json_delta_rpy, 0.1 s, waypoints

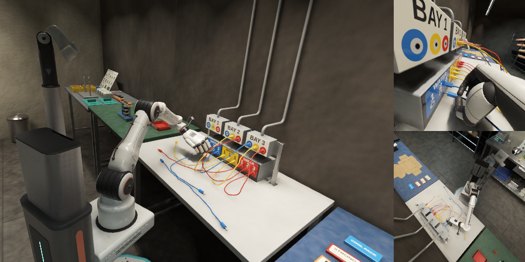R 738 -60 42, 37 -39 -85, -38 -89 25, 0, tips 25 54 155, 27 76 157, 9 62 99, -14 58 88, -30 56 80. Base. Camera -457 -654 686, 81 47 -35, 52 -85 9

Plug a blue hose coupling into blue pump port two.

{"arm": {"position": {"x": 6.6, "y": 1.3, "z": -0.8}, "thumb": {"thumb_x": 0.0, "thumb_y": 3.2, "thumb_z": -1.2}, "index": {"index_x": 0.6, "index_y": -3.9, "index_z": -2.0}, "middle": {"middle_x": -0.1, "middle_y": -0.1, "middle_z": 0.5}, "ring": {"ring_x": -0.2, "ring_y": -0.5, "ring_z": 0.3}, "little": {"little_x": 0.9, "little_y": 0.0, "little_z": 0.4}}, "base": {"forward": 0.6, "left": -0.1, "turn_left": 0.0}}
